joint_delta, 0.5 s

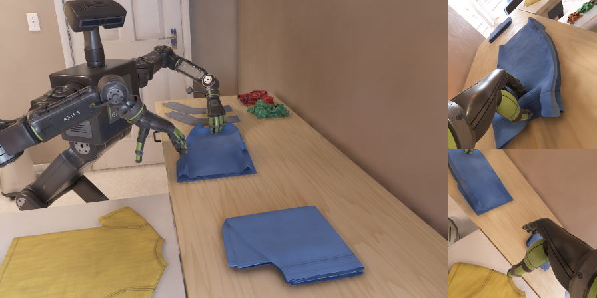R joints 88 80 -65 115 107 -75 -12, 400 -290 985, 1 0 -100, 65 76 0, 96, tips 15 -12 123, 21 106 124, 4 106 125, -13 107 122, -28 104 102. L joints 76 102 -95 119 122 -46 -62, 310 353 798, 3 -8 -100, -51 86 -8, 31, tips 14 -10 124, 21 -55 125, 4 -57 125, -13 -50 122, -28 -50 109. Torso joints 309. Base. Camera 877 -1128 1423, -30 86 -41, 95 32 -2

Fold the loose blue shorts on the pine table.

R500499500500500500500500t500500500i500500500m500500499r500500500l501500500 L499499492499509511486480t501496500i500508499m500509501r500503500l500502500 B500500500
